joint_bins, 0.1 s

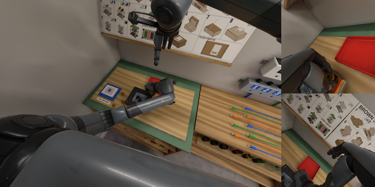R joints 96 44 -62 101 -111 94 -105, 502 49 454, 0 0 -100, 100 0 0, 96, tips 17 -13 122, 29 106 123, 6 107 125, -18 107 121. L joints 27 7 -49 84 -11 -105 103, 544 59 103, 0 -1 -100, -58 -82 1, 18, tips 17 -28 123, 25 -63 124, 6 -64 124, -13 -42 57. Torso joints 769. Base. Head 16 56. Camera 118 20 712, 54 15 -83, 28 -96 0

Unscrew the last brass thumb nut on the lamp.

128 128 128 128 128 128 128 255 128 128 128 128 128 128 128 128 128 128 128 128 128 128 128 129 128 129 128 13 127 133 129 128 125 129 128 126 129 128 128 128 128 128 128 128 128 128
